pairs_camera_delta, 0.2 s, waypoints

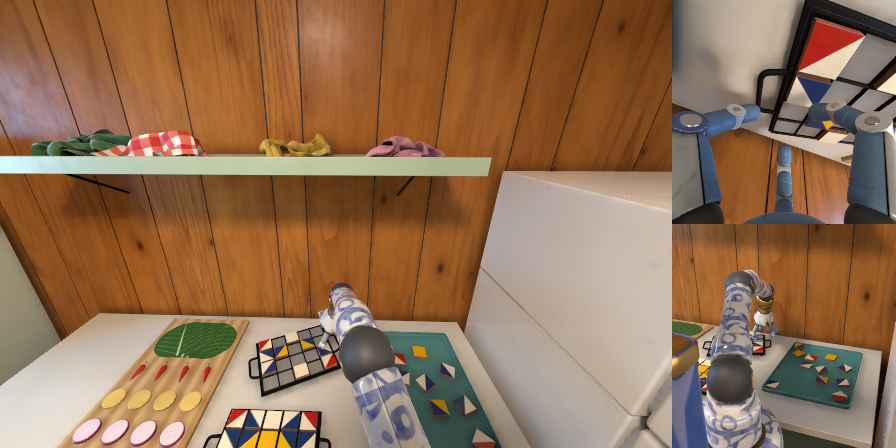R -27 411 895, -19 77 61, -98 -10 -17, 60, tips 0 -38 140, 33 19 140, -32 19 139. Base. Camera 769, 0 -94 -35

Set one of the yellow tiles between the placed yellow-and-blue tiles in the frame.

position x=+88 y=+7 z=-14 rotation rx=-2.2 ry=-10.5 rz=-6.9 grip=+1 thumb thumb_x=+0 thumb_y=-1 thumb_z=+1 index index_x=+0 index_y=+1 index_z=+0 middle middle_x=+0 middle_y=+0 middle_z=+0 | base forward=+0 left=-1 turn_left=+0.0
